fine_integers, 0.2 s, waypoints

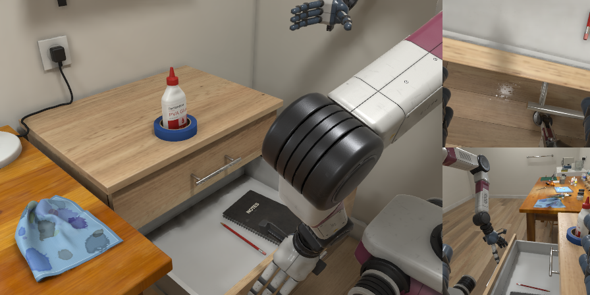R 563 -73 531, -26 96 -9, 96 27 1, 126, tips 0 -75 145, 23 74 147, 0 74 147, -23 74 147. L 318 387 105, 37 0 -93, 14 -99 6, 126, tips 0 76 145, 23 -74 147, 0 -74 147, -23 -74 147. Camera -9 906 800, 59 -62 -52, -72 -70 0
56269,-7260,53068,-10566,-14041,-9847,12610,0,-7529,14510,2303,7361,14675,0,7361,14675,-2303,7361,14675,31842,38684,10521,30428,2295,5909,12610,0,7620,14462,2303,-7410,14682,0,-7418,14684,-2303,-7381,14651

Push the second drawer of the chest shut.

56260,-7253,53071,-10564,-14042,-9846,12610,0,-7528,14510,2303,7360,14675,0,7360,14675,-2303,7360,14675,32624,38741,10521,30432,2298,5916,12610,0,7609,14468,2303,-7404,14687,0,-7406,14687,-2303,-7456,14613
